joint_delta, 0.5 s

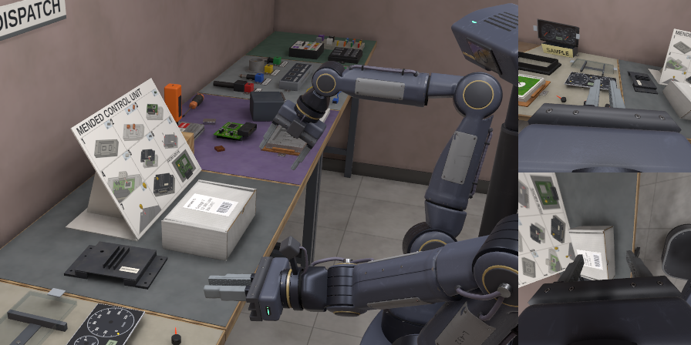R joints -8 -8 -9 97 -21 62 89, 433 -332 192, 47 -1 -88, -88 1 -47, 79. L joints -3 -14 20 147 -137 41 139, 413 187 163, 98 4 -18, 5 -100 7, 16. Torso joints 346. Base. Camera 121 1017 788, 23 -88 -42, -96 -27 3

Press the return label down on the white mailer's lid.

done
